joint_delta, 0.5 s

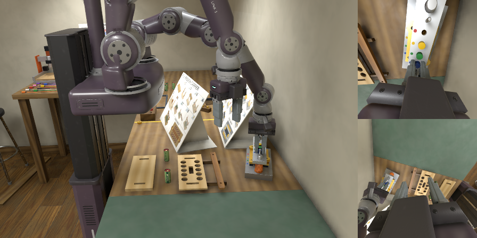R joints 2 5 40 113 0 22 61, 347 -200 1160, 0 0 -100, -89 -46 0, 55. L joints -25 72 21 53 0 34 100, 509 -20 955, 1 -1 -100, 97 -25 1, 14. Torso joints 952. Base. Camera 210 -966 1488, -1 92 -39, 100 -1 -3

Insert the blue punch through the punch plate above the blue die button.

R500499500501500500500500 L500500499500500502501515 B500500500
